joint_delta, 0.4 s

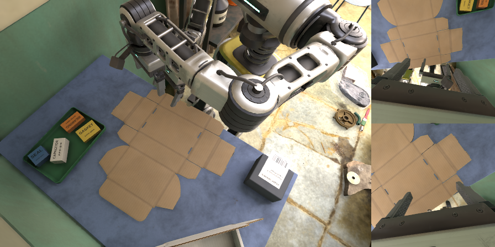R joints 2 8 -37 131 -8 -109 34, 338 -90 114, 40 0 -91, 0 -100 0, 110. L joints 95 4 -86 88 95 -94 84, 399 -59 281, 0 0 -100, 0 -100 0, 110. Torso joints 465. Base. Camera 565 319 802, -28 -34 -90, -81 59 3

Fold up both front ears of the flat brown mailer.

R501499500498500500500500 L500501501500501499499500 B499500629
